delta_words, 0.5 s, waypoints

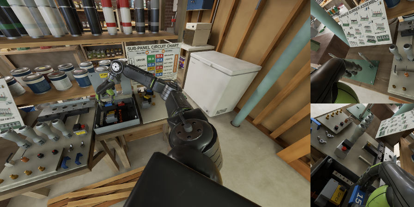R -281 390 475, -1 100 -2, -95 -2 -31, 34, tips 15 22 124, 23 71 125, 6 72 125, -10 43 56, -22 42 51. L -549 209 60, 0 100 0, 88 0 -48, 96, tips 15 12 123, 21 -106 124, 4 -106 125, -13 -107 122, -28 -104 102. Base. Head -61 40. Camera 1355, 0 64 77, 100 0 0

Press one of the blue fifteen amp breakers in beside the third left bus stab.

R left 2 down 18 tipaway 1 tipleft 1 close 15t503531490i499484496m500485495r500500500l501499501 L right 0 tipaway 0 B500500500
